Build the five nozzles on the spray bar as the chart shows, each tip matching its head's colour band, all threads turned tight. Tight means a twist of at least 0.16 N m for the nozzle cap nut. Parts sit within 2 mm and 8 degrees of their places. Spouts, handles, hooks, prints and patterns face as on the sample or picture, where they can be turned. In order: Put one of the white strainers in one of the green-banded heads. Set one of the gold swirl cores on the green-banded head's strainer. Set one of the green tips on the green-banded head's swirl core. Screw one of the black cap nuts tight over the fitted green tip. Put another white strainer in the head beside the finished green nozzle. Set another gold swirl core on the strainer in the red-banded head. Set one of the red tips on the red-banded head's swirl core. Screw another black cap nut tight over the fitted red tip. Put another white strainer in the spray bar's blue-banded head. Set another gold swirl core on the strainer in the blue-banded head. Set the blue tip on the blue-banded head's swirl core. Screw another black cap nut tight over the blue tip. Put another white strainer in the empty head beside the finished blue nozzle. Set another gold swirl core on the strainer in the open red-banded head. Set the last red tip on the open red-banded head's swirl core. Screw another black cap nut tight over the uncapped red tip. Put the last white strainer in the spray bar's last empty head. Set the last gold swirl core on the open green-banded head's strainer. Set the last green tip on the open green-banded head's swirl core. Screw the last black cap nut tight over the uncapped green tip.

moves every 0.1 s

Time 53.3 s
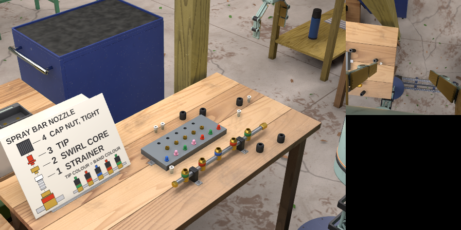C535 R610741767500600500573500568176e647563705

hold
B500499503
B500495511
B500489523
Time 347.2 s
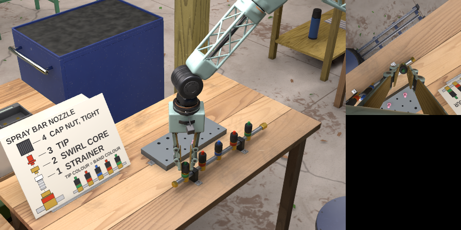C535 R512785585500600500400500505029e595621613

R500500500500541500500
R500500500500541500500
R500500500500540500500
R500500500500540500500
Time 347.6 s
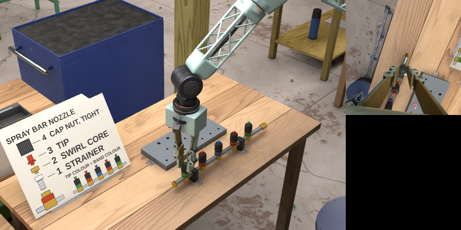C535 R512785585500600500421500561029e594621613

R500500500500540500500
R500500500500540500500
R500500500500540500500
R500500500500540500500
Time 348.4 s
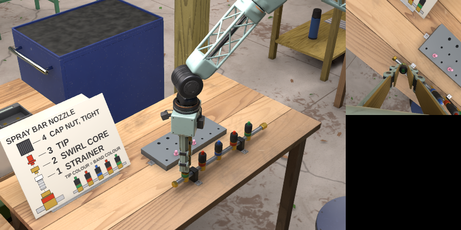C535 R512785585500600500529500596029e595621613

R500500500500540500500
R500500500500540500500
R500500500500540500500
R500500500500541500500
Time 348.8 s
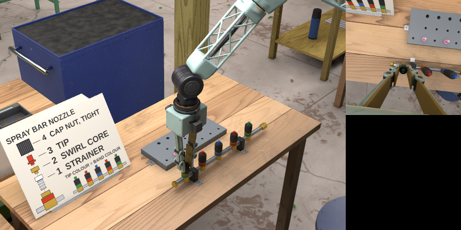C535 R512785585500600500578500562029e595620613

R500500500500541500500
R500500500500540500500
R500500500500540500500
R500500500500541499500
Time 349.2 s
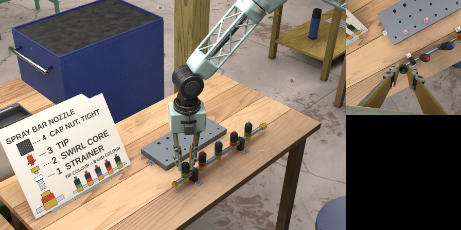C535 R512785585500600500600500506029e595620613

R500500500500541500500
R500500500500540500500
R500500500500540500500
R500500500500540500500
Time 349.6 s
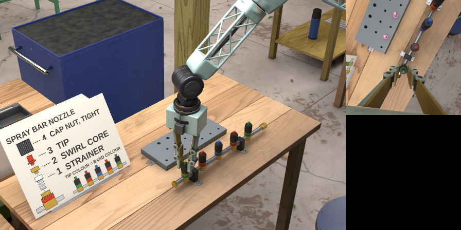C535 R512785585500600500585500448029e595620613

R500500500500538500500
R500500500500535500500
R500500500500525500500
R500500500500511500500
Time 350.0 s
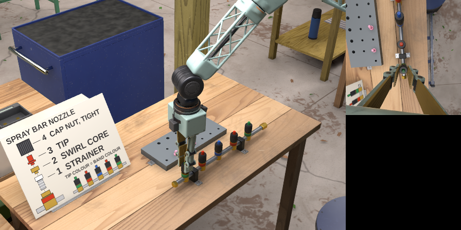C535 R512785585500600500550500414029e595621613

hold
hold
R500500500500500500510
hold
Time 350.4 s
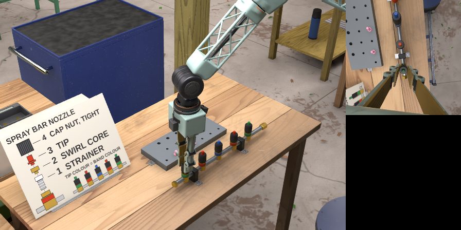C535 R512785585500600500549500413033e595621613

hold
hold
R500500500500496500500
R500500500500482500500
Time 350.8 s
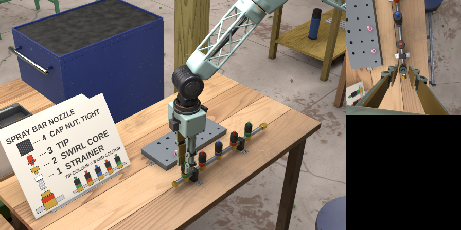C535 R512785585500600500553500415039e595621613

R500500500500469500500
R500500500500462500500
R500500500500460500500
R500500500500460500500
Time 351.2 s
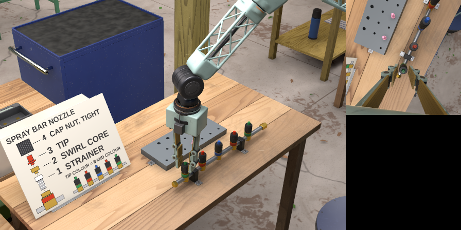C535 R512785585499600500590501457039e595621613

R500499500500460500500
R500500500500460500500
R500500500500460499500
R500500500500459499500
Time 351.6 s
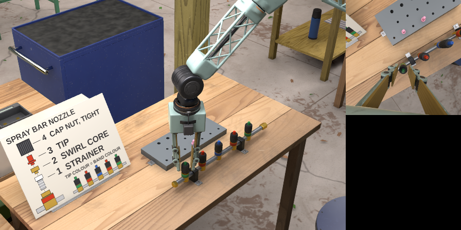C535 R512785585500600500599500517039e595621613

R499500500500460500500
R500500500500460500500
R500500500500460500500
R500500500500460500500
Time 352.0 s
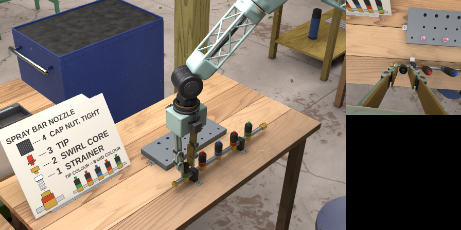C535 R512785585500600500566500575039e595621613

R500500500500460500500
R500500500500460500500
R500500500500460500500
R500500500500460500500
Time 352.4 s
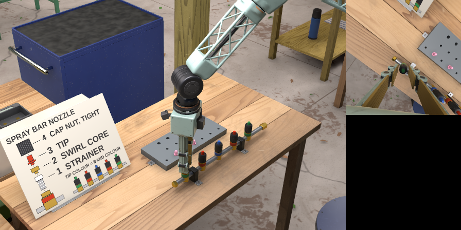C535 R512785585500600500519500598039e595621613

R500500500500460500500
R500500500500460500500
R500500500500460500500
R500500500500460500500
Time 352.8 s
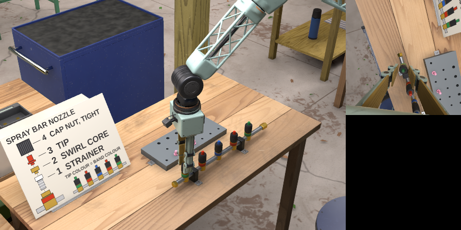C535 R512785585500600500460500592039e595621613

R500500500500460500500
R500500500500459500500
R500500500500459500500
R500500500500460500500
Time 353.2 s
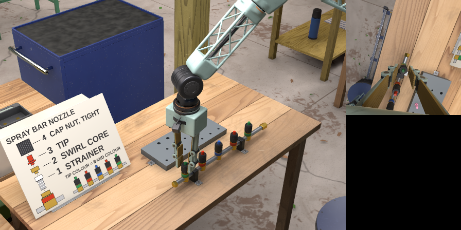C535 R512785585500600500415500552039e595621613

R500500500500460500500
R500500500500460500500
R500500500500460500500
R500500500500460500500
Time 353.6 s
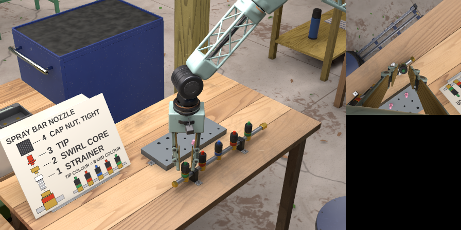C535 R512785585500600500400500495039e595621613

R500500500500462500500
R500500500500464500500
R500500500500474500500
R500500500500488500500
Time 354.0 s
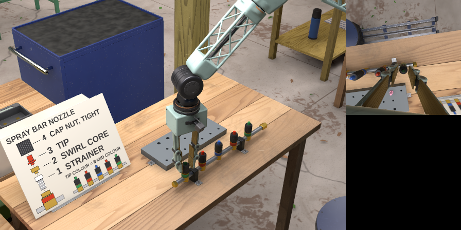C535 R512785585500600500413500451039e595621613

hold
hold
R500500500500501500481
hold
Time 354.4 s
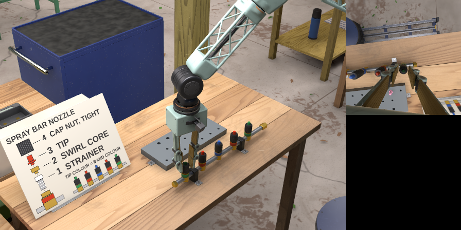C535 R512785585500600500413500451032e595621613

R500500500500500500500
hold
hold
hold
R500500500500508500500
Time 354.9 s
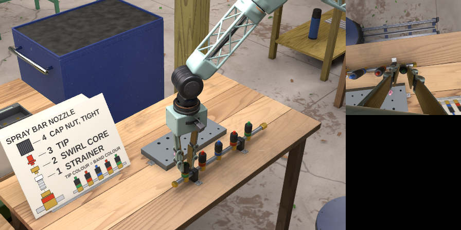C535 R512785585500600500412500452029e595621613

R500500500500524500500
R500500500500535500500
R500500500500539500500
R500500500500540500500
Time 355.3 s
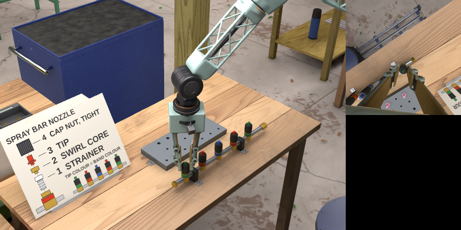C535 R512785585500600500400500509029e595621613

R500500500500541500500
R500500500500541500500
R500500500500540500500
R500500500500540500500
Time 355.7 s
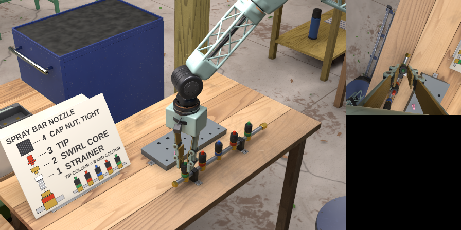C535 R512785585500600500419500559029e594621613

R500500500500540500500
R500500500500541500500
R500500500500540500500
R500500500500540500500
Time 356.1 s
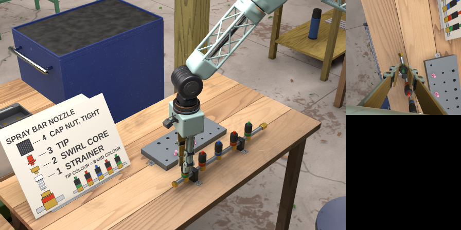C535 R512785585500600500467500594029e594621613

R500500500500540500500
R500500500500540500500
R500500500500541500500
R500500500500540500500
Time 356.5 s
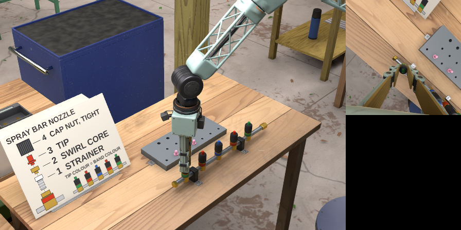C535 R512785585500600500527500596029e594621613

R500500500500540500500
R500500500500540500500
R500500500500541500500
R500500500500540500500
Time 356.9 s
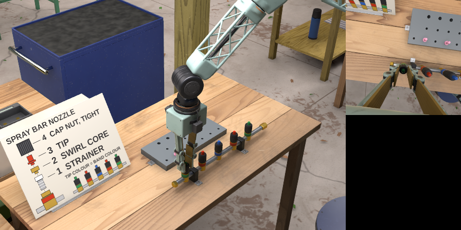C535 R512785585500600500577500564029e595621613

R500500500500540500500
R500500500500540500500
R500500500500541500500
R500500500500541500500
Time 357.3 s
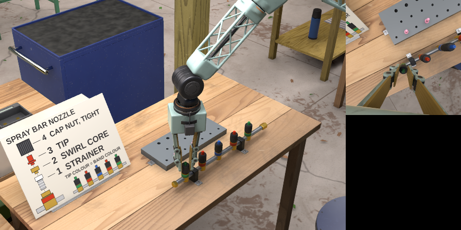C535 R512785585499600500600501509029e595621613

R500500500500540500500
R500500500500540500500
R500500500500540500500
R500500500500540500500
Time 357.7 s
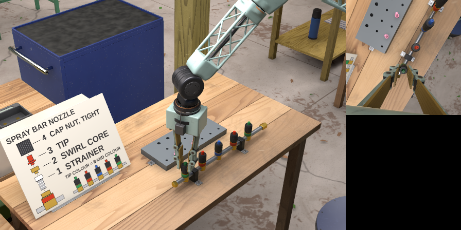C535 R512785585499600500587501451029e595621613

R500500500499540500500
R500500500499537500500
R500500500500533500500
R500500500500521499500
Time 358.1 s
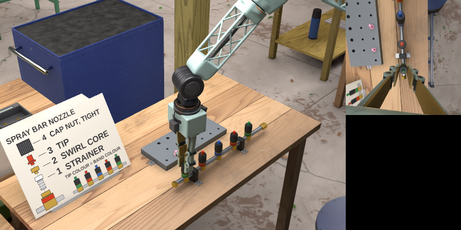C535 R512785585500600500551501414029e595621613

hold
hold
R500500500500500500510
hold
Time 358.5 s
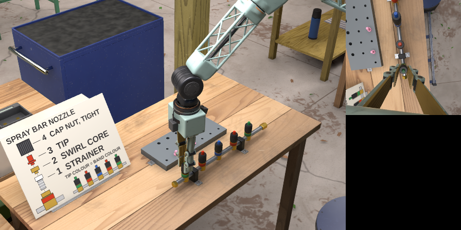C535 R512785585500600500548500413029e594621612

hold
hold
R500500500500498500500
R500500500500486500500
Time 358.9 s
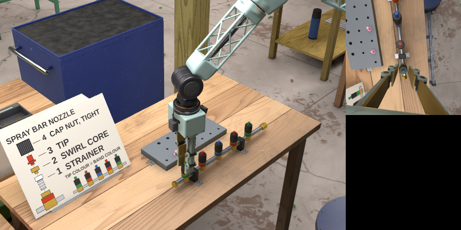C535 R512785585500600500551500414039e594621613

R500500500500472500500
R500500500500463500500
R500500500500460500500
R500500500500459500500
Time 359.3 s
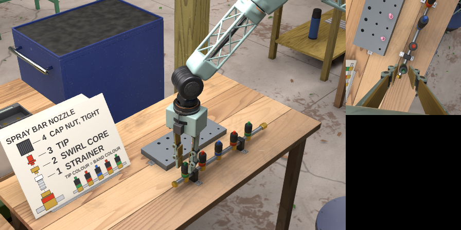C535 R512785585500600500589500454039e595621613

R500500500500459500500
R500500500500460500500
R500500500500460500500
R500500500500460500500
